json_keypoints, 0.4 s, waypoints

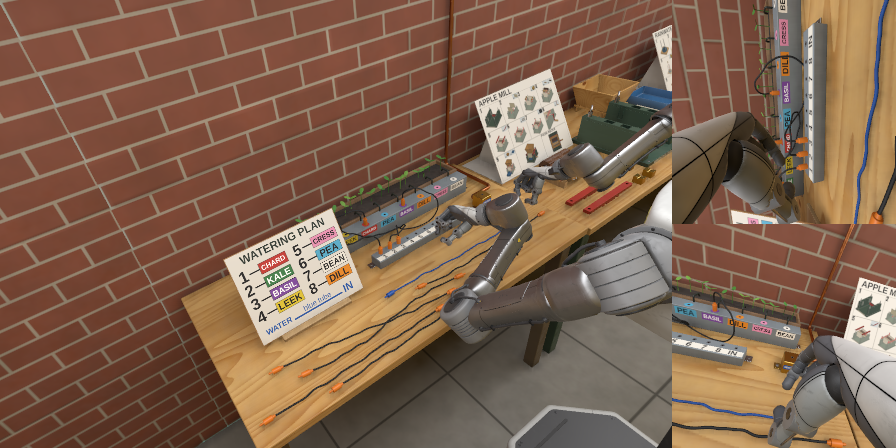R 580 -226 150, 14 31 -94, 97 -25 6, 12, tips 16 31 122, 18 71 123, 7 47 80, -11 44 72. L 627 103 140, 29 74 -60, -93 36 -1, 12, tips 16 -31 122, 18 -71 124, 7 -47 81, -11 -43 71. Base. Camera -110 857 1003, 70 -38 -60, -55 -83 -12
{"right": {"points": [563.3, -263.5, 262.5, 564.3, -222.4, 148.7, 595.0, -230.4, 150.5], "thumb": [16.5, 31.0, 121.9], "index": [18.4, 70.7, 123.1], "middle": [6.6, 47.1, 79.9], "ring": [-11.0, 43.7, 71.8]}, "left": {"points": [592.2, 13.5, 212.1, 612.1, 108.6, 139.8, 642.3, 97.1, 140.2], "thumb": [16.4, -30.6, 122.3], "index": [17.7, -70.8, 123.7], "middle": [6.9, -47.3, 80.5], "ring": [-11.1, -43.3, 71.2]}, "base": [0.0, 0.0, 0.000]}

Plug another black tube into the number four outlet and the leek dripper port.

{"right": {"points": [563.2, -276.7, 233.3, 553.5, -289.4, 113.4, 584.4, -293.7, 115.4], "thumb": [16.3, 30.3, 122.0], "index": [18.8, 71.2, 123.2], "middle": [6.3, 47.2, 79.2], "ring": [-11.2, 43.7, 71.9]}, "left": {"points": [627.5, 83.4, 191.6, 634.6, 175.0, 112.6, 666.2, 167.4, 113.4], "thumb": [16.9, -30.3, 122.6], "index": [17.7, -70.3, 123.6], "middle": [6.8, -47.4, 80.7], "ring": [-11.1, -43.3, 71.3]}}
